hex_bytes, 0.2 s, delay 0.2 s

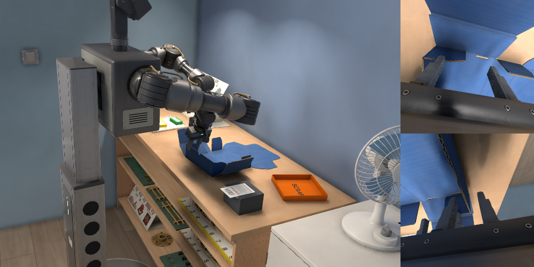R 10 741 1725, -23 91 36, -84 0 -54, 38. L 40 748 1828, -1 100 -1, 84 1 54, 80. Base. Camera 1629, 2 36 93, 100 -6 0

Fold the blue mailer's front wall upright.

8317F486F800800800A8980080080080080080045D800800800
